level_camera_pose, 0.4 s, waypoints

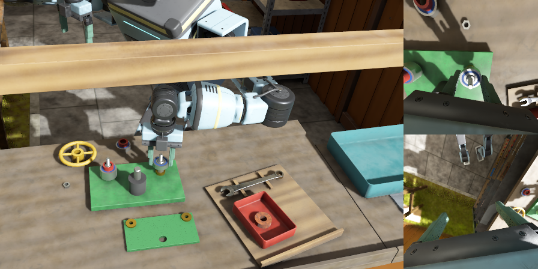R -335 725 1349, 0 100 0, 78 0 -63, 110. L -32 912 986, 0 100 0, 100 0 2, 46. Base. Camera 1848, 6 63 77, 100 -10 0
R416681587500600500578500437110 L492728497500600500600500502046 B500500500

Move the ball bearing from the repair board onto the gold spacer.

L492730497500600500600500502036
